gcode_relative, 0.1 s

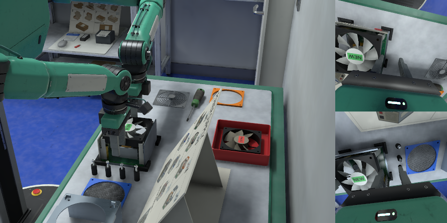R 507 -223 93, 1 -1 -100, 1 -100 1, 43. L 505 -39 93, 0 1 -100, -1 100 1, 44. Base. Camera 859 -1146 795, -19 84 -52, 98 22 0

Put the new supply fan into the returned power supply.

T1 G91 G1 X0.2 Y0.1 Z-2.7 A0.0 B0.0 C0.0 S44.5
T2 G91 G1 X0.2 Y-0.3 Z-2.7 A0.0 B0.0 C0.0 S45.4
